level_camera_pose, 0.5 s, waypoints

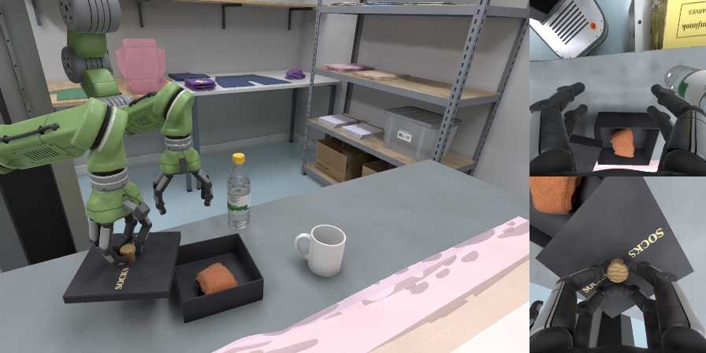R -262 419 490, -1 100 0, -53 -1 -85, 14, tips 18 -15 146, 18 15 146, -18 5 145, -18 -5 145. L -191 429 694, 1 100 -1, 92 0 39, 94, tips 18 55 146, 18 -55 147, -18 -55 147, -18 55 147. Base. Camera 538, 2 45 89, 100 -3 0
R434605372499600500447499415014t500500500i500500500m500500500r500500500 L452607424501600499592500539094t500500500i500500500m500500500r500500500 B500500500

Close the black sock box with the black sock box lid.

R461605381502600499469500405000t501524488i499464479m500468478r500531478 L447608430500600500592500539094
